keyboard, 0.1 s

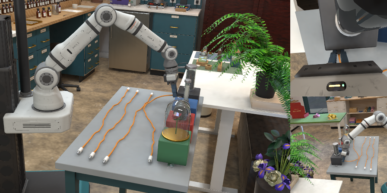R 195 640 1672, 22 98 -4, -21 0 -98, 12. Camera 687, 2 37 93, 100 -6 0

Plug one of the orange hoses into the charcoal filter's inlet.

> a1 z14
